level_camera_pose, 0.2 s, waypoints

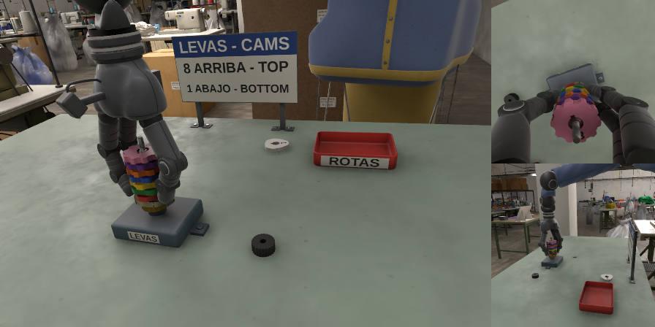R -156 237 418, 0 100 0, -78 0 63, 44, tips 0 -32 176, 15 35 178, -15 34 178. Camera 315, -4 46 89, 100 8 0
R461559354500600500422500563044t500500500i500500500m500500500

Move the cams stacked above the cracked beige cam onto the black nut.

R461557354500600500422500563029t500510497i500492498m500491498
